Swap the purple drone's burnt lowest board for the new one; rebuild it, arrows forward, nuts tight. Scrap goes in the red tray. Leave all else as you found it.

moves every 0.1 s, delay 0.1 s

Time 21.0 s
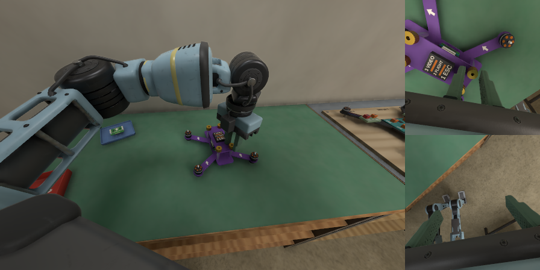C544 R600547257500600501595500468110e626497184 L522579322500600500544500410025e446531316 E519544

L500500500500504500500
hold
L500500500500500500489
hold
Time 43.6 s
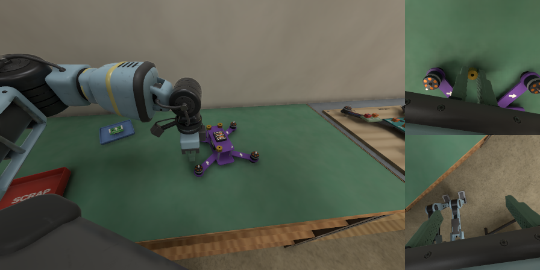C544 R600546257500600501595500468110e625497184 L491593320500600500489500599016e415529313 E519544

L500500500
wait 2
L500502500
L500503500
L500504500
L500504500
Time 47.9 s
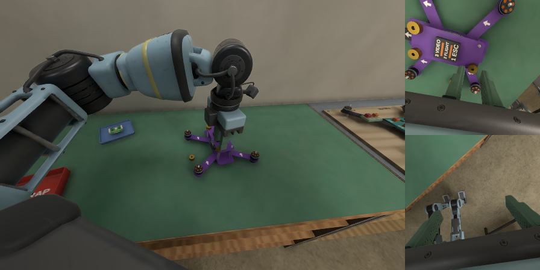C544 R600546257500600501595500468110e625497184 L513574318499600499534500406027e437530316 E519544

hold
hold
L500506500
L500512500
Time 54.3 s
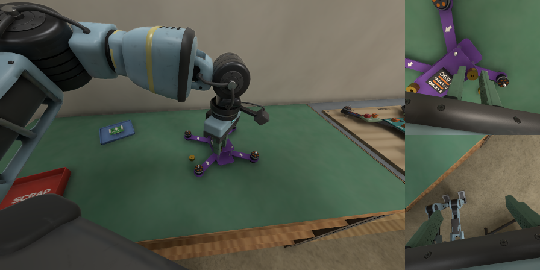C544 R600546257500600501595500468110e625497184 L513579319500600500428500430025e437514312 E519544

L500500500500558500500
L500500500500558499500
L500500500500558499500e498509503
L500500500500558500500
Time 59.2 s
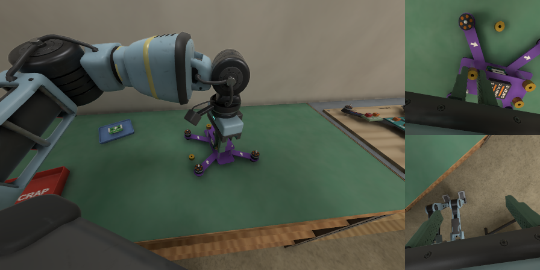C544 R600545257500600501595500468110e625496184 L513579319500600500450500587017e436521315 E519544

L500501500500441501500
L500501500500442501500e502490497
L500501500500442501500
L500501500500442500500
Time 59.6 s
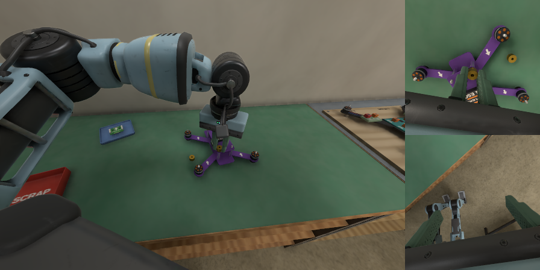C544 R600546257500600501595500468110e625497184 L513579319500600500402500518017e436518314 E519544

L500501500500442500500
L500501500500441501500e502488496
L500501500499441501500
L500501500499442501500
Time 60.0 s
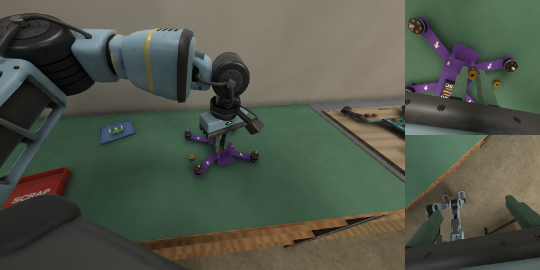C544 R600546257500600501595500468110e625497184 L513579319500600500423500436016e437513312 E519544

L500501500500455500500
L500501500500478500500
hold
hold
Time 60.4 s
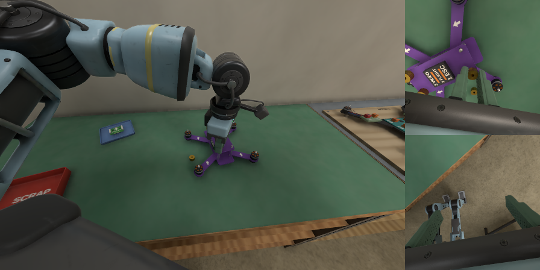C544 R600546257500600501595500468110e625497184 L513579319500600500465500406016e437512312 E519544

L500501500500500500510
L500501500500500500509
hold
hold
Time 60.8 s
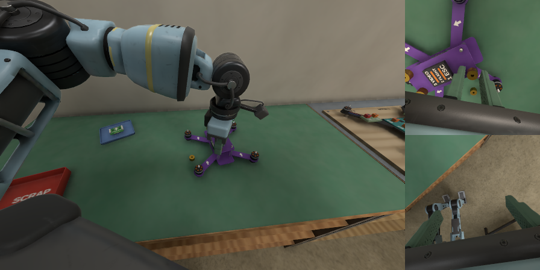C544 R600546257500600501595500468110e625497184 L513579319500600500466500406025e437512311 E519544

L500499499500504500500
L500499500500524500500e500503501
L500500500500546500500
L500500500500556500500
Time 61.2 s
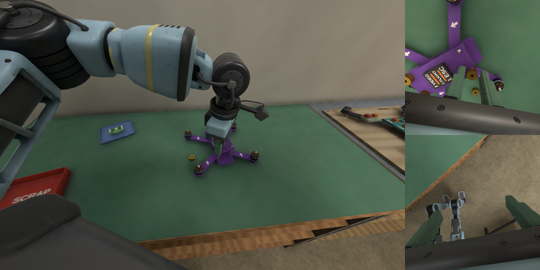C544 R600546257500600501595500468110e625497184 L513579319500600500444500417025e437513312 E519544

L500500500500558500500e499508503
L500500500500558499500
L500500500500559499500
L500500500500558499500
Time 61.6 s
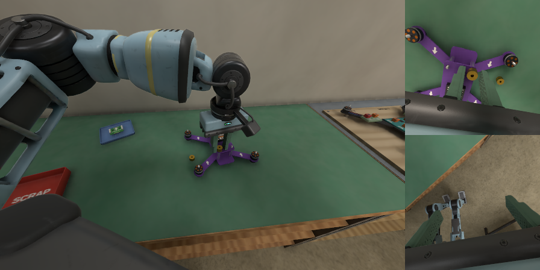C544 R600546257500600501595500468110e625497184 L513579319500600500401500489025e436518314 E519544

L500500501500558499500
L500500501501558500500e500507502
L500500500501558500500
L500500499500559500500
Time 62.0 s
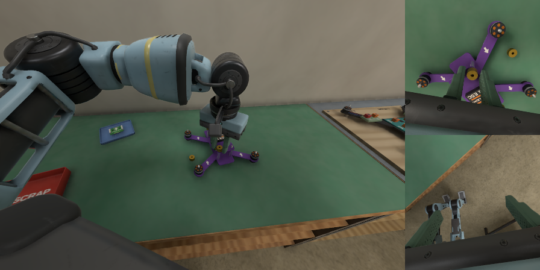C544 R600546257500600501595500468110e625497184 L513579319500600500427500568025e436522315 E519544

L500501500500559500500e499508502
L500500501500558499500
L500500500500558499500
L500500499500558500500e500505501
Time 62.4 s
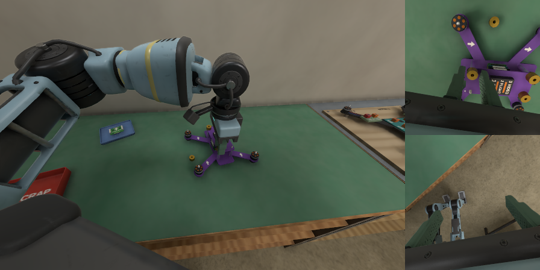C544 R600546257500600501595500468110e625497184 L513579319500600500505500600025e436526316 E519544

L500500500500558500500
L500499500500559500500
L500500500500559499500
L500501500500558499500e499506501
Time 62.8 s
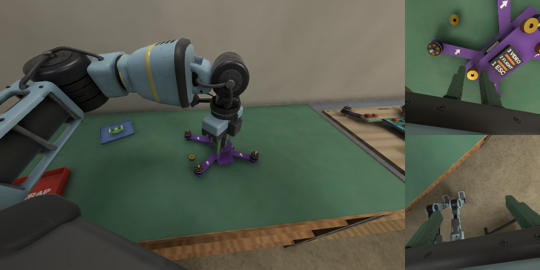C544 R600546257500600501595500468110e625497184 L513579319500600500580500560025e436528316 E519544

L500500500500558500500
L500499500500558500500
L500500500500558500500e501504501
L500501500500558500500
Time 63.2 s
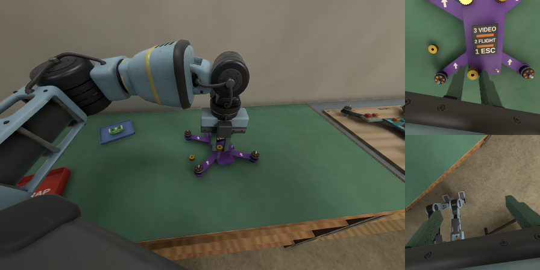C544 R600545257500600501595500468110e625496184 L513579318500600500598500478025e436530317 E519544

L500500500500559499500
L500500500500558499500e500503501
L500500500501554500500
L500500500500534500500
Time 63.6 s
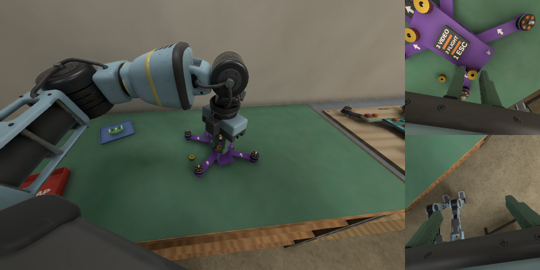C544 R600545257500600501595500468110e625496184 L513578318500600500547500412025e436531316 E519544

L500499500500513500500
hold
hold
L500500500500499500489
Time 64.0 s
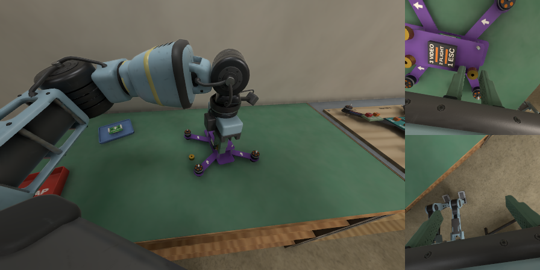C544 R600544257500600501595500468110e625496183 L513578318500600500528500404025e436531317 E519544

hold
hold
L500500500500500500495
L500500500500496500500
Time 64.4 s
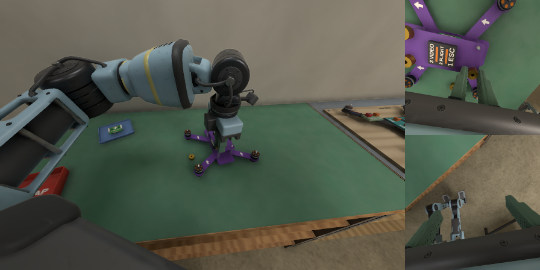C544 R600544257500600501595500468110e625496183 L513578318500600500529500404017e436531317 E519544

L500500500500476500500
L500500500500454500500
L500500500500444500500
L500500500500442500500e500494499
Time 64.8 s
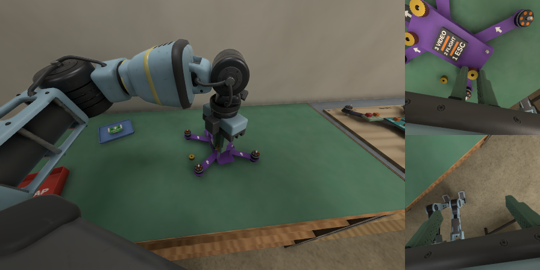C544 R600544257500600501595500468110e625496183 L513578318500600500575500434017e436531316 E519544

L500500500500442501500
Re499499500 L500500500499442501500e500492499
L500500500500442500500
L500500500500442500500
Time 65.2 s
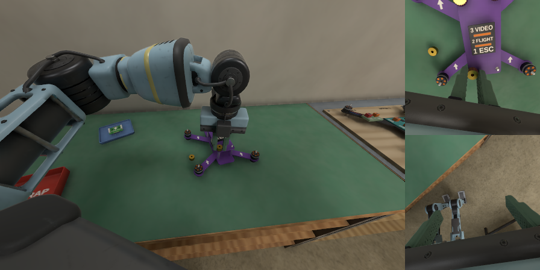C544 R600545257500600501595500468110e625496183 L513578318500600500599500515017e436528316 E519544

L500500500500442501500
L500500500500441501500e501491498
L500500500500441501500
L500500500500442500500
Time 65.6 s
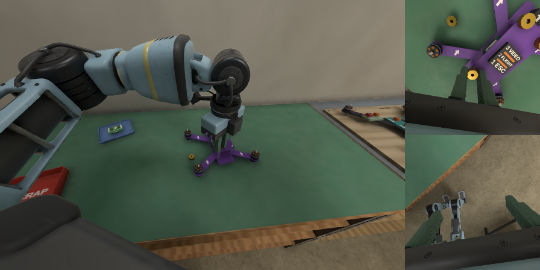C544 R600544257500600501595500468110e625496183 L513577318500600500552500585017e436524315 E519544

L500500500500442500500
L500500500500442501500e500491498
L500500500499442501500
L500500500499441500500e500489497
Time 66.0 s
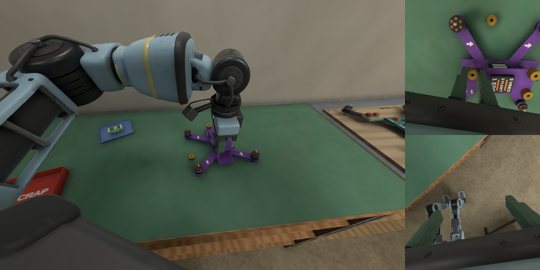C544 R600545257500600501595500468110e625496183 L513578318500600500469500595017e436522315 E519544

L500500500500441500500
L500500499500442501500
L500500499500442501500
L500500499500442501500
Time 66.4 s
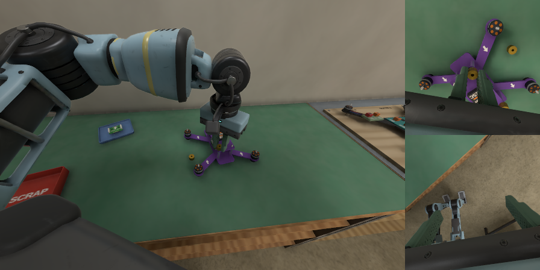C544 R600544257500600501595500468110e625496183 L513577318500600500407500538017e436517313 E519544

L500500499500442500500e501488496
L500500499500442500500
L500500499499441501500
L500500499499442501500
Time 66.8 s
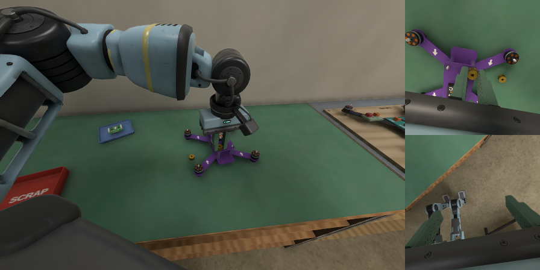C544 R600544257500600501595500468110e625496183 L513577318500600500411500454017e437513312 E519544

L500501499500442501500e503488495
L500501499500446501500
L500501499500465500500
hold
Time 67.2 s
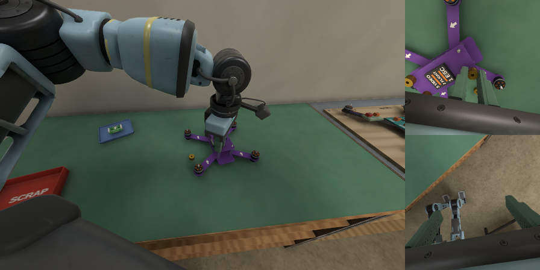C544 R600544257500600501595500468110e625496183 L512577318500600501464501407017e437508310 E519544

hold
hold
L500501499499500500510
L500501499499500500508
hold
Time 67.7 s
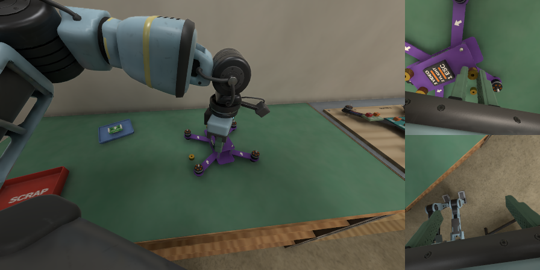C544 R600544257500600501595500468110e625496183 L513577318500600500467500406026e437508310 E519544

hold
L500500501500514500500
L500499501500537500500
L500500500500552500500e499509504
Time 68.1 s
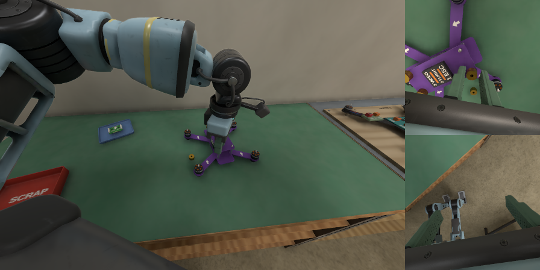C544 R600544257500600501595500468110e625496183 L513577318500600500452500412025e437510311 E519544

L500500500500557499500
L500500500500558499500
L500500500501558499500e499511504
L500500500501558499500
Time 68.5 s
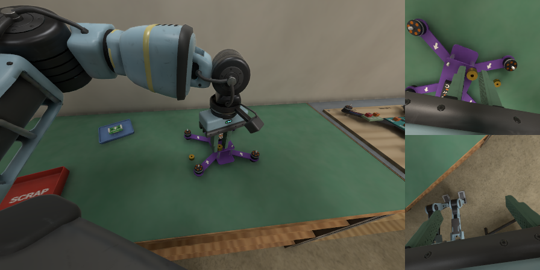C544 R600544257500600501595500468110e625496183 L513578318500600500403500477025e436515313 E519544

L500500500500559500500
L500500500500559500500e500507502
L500500501500558500500
L500499500500558499500
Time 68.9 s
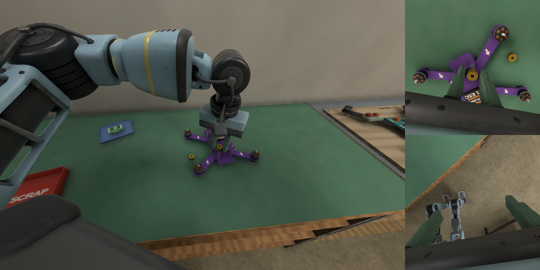C544 R600544257500600501595500468110e625496183 L513577318500600500420500560025e436519314 E519544

L500500500500558499500
L500500500500558499500e500507502
L501500500500559500500
L500500500500558500500
